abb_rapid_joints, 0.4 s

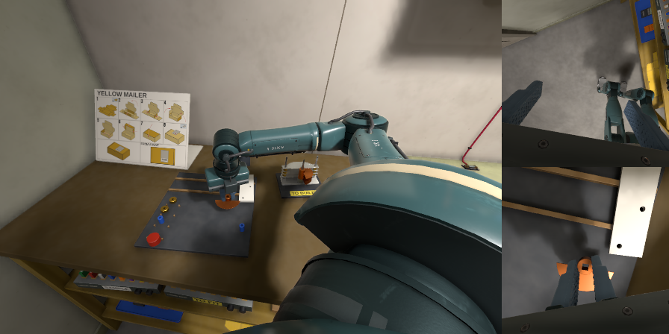R joints 71 71 -80 116 -111 81 75, 430 -339 63, 19 -10 -98, -48 -88 0, 18. L joints -14 126 26 89 125 -98 14, 403 421 358, 0 0 -100, 0 -100 0, 110. Torso joints 377. Base. Head -48 37. Camera 88 -65 500, 53 -59 -60, -74 -67 0
T_ROB_R: MoveAbsJ [70.7,70.7,-80.3,115.7,-111.1,81.5,75.0], vmax, fine, tool0;
T_ROB_R: g_MoveTo 18.2;
T_ROB_L: MoveAbsJ [-13.6,125.9,25.9,88.6,124.9,-98.4,13.8], vmax, fine, tool0;
T_ROB_L: g_MoveTo 110.0;
Set_torso [377.3];
Set_base [0.0,0.0,0.0];
Set_head [-48.0,36.9];

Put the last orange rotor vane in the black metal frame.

T_ROB_R: MoveAbsJ [73.7,84.6,-75.7,117.0,-99.6,79.4,38.7], vmax, fine, tool0;
T_ROB_R: g_MoveTo 9.0;
Set_base [0.0,0.1,0.0];
